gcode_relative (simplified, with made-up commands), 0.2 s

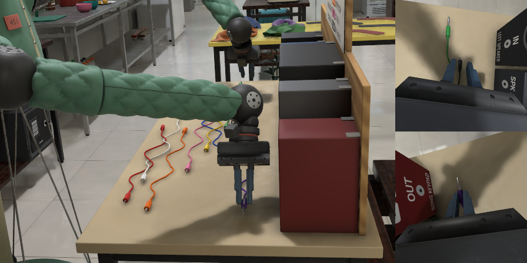R 847 -501 32, 1 -50 -87, -100 -2 0, 11. L 793 472 73, 7 50 -87, 99 -15 0, 25. Base. Camera 946 -1605 567, -16 93 -32, 99 15 -7

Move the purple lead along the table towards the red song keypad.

T1 G91 G1 X-0.2 Y-40.6 Z-1.0 A-0.2 B-0.1 C-0.7 S0.1
